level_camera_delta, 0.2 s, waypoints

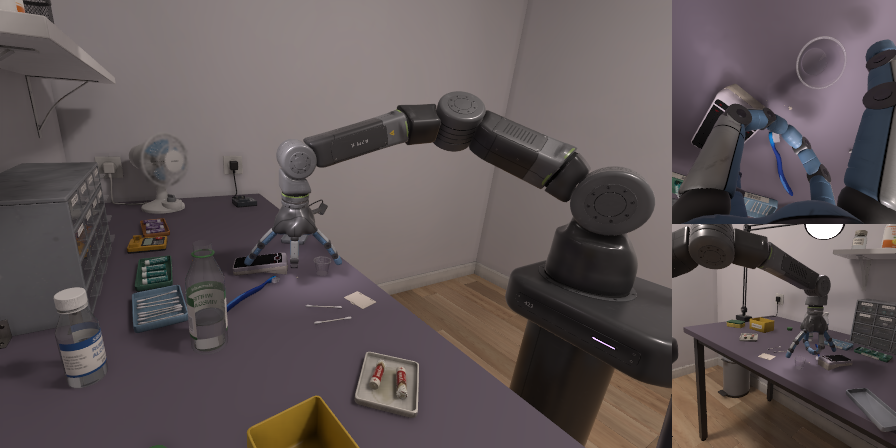R -82 337 713, -1 99 10, 11 10 -99, 0, tips 0 -6 133, 105 0 136, 0 7 132, -105 0 137. Camera 375, 2 31 95, 100 -5 0

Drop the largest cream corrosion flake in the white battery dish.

R504513499493499500512t500490500i509500493m500508500r491500493
